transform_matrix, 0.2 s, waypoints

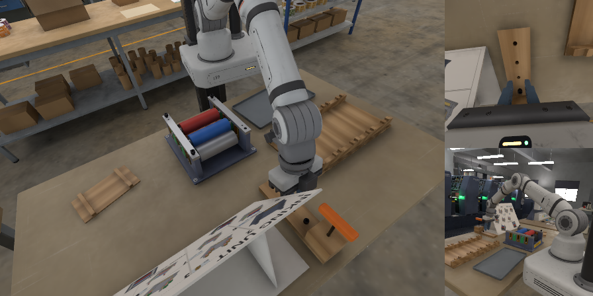R 784 -58 57, 18 3 -98, -19 98 0, 25. Base. Camera 993 -272 552, -66 17 -73, 35 93 -9
matrix: -0.966 -0.187 0.178 0.784 -0.184 0.982 0.034 -0.058 -0.182 0.000 -0.983 0.057; gripper: 0.025
base: 0.000 0.000 0.000

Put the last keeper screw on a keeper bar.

matrix: -0.964 -0.198 0.177 0.811 -0.195 0.980 0.036 -0.052 -0.180 0.000 -0.984 0.049
base: -0.001 0.000 0.000
